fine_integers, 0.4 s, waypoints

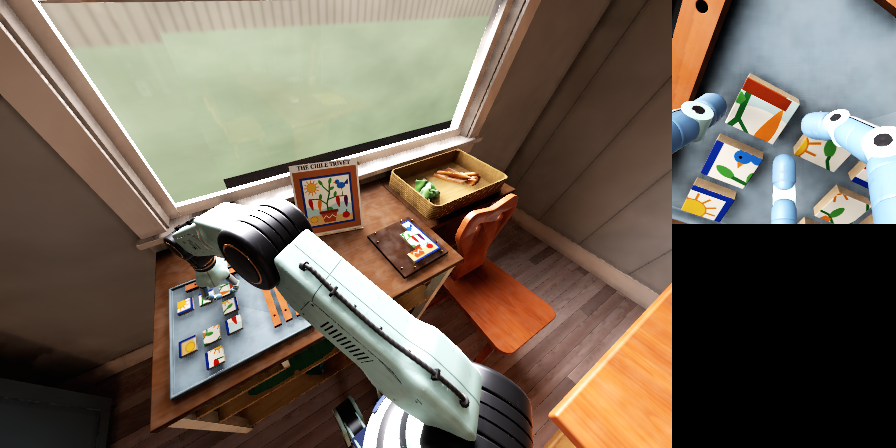R 527 323 45, 0 0 -100, -100 1 0, 50, tips 0 -52 146, 20 11 146, -20 12 147. Base. Camera 45 172 717, 61 -33 -72, -48 -88 0
52656,32251,4484,-22079,22334,51,4952,0,-5241,14632,2003,1121,14631,-1972,1169,14687,0,0,0

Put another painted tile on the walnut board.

52742,32309,2222,-22073,22344,55,4950,0,-5242,14635,2017,1118,14646,-2020,1113,14624,5,2,0
